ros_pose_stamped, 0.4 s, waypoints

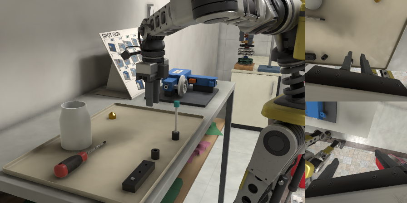R 330 -309 221, 0 0 -100, 71 -71 0, 110. L 261 408 107, 0 0 -100, 21 -98 0, 25. Base. Camera -328 1050 391, 64 -70 -31, -74 -68 1
right_pose: {position: {x: 0.3303, y: -0.3094, z: 0.2211}, orientation: {x: 0.924, y: 0.381, z: 0.000, w: 0.000}}
right_gripper: {position: 0.1100}
left_pose: {position: {x: 0.2606, y: 0.4075, z: 0.1074}, orientation: {x: -0.994, y: -0.107, z: 0.001, w: 0.001}}
left_gripper: {position: 0.0251}
base: {forward: 0.0000, left: 0.0000, turn_left: 0.000}

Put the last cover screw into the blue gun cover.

right_pose: {position: {x: 0.3302, y: -0.3093, z: 0.2209}, orientation: {x: 0.924, y: 0.382, z: 0.000, w: 0.001}}
left_pose: {position: {x: 0.2080, y: 0.4857, z: 0.0981}, orientation: {x: -0.928, y: -0.372, z: 0.000, w: 0.000}}
